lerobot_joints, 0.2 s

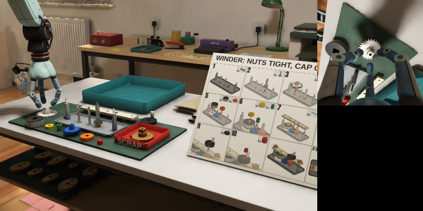R joints -22 42 92 -5 39 26, 490 208 60, 0 0 -100, 100 0 0, 38, tips 0 -27 147, 23 14 147, -23 13 146. Torso joints 276. Base. Camera -369 -826 460, 80 52 -31, 54 -84 -1
{"j1.pos": -22.0, "j2.pos": 42.3, "j3.pos": 91.5, "j4.pos": -4.5, "j5.pos": 39.1, "j6.pos": 25.6, "grip.pos": 26, "thumb_x.pos": 0.0, "thumb_y.pos": -26.8, "thumb_z.pos": 146.9, "index_x.pos": 23.5, "index_y.pos": 13.5, "index_z.pos": 146.7, "middle_x.pos": -23.2, "middle_y.pos": 13.0, "middle_z.pos": 146.3, "t1.pos": 276.3, "forward.pos": 0.0, "left.pos": 0.0, "turn_left.pos": 0.0}

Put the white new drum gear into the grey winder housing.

{"j1.pos": -21.9, "j2.pos": 42.5, "j3.pos": 91.6, "j4.pos": -4.5, "j5.pos": 38.8, "j6.pos": 25.5, "grip.pos": 26, "thumb_x.pos": 0.0, "thumb_y.pos": -26.8, "thumb_z.pos": 146.9, "index_x.pos": 23.4, "index_y.pos": 13.5, "index_z.pos": 146.9, "middle_x.pos": -22.9, "middle_y.pos": 13.0, "middle_z.pos": 146.4, "t1.pos": 276.3, "forward.pos": 0.0, "left.pos": 0.0, "turn_left.pos": 0.0}
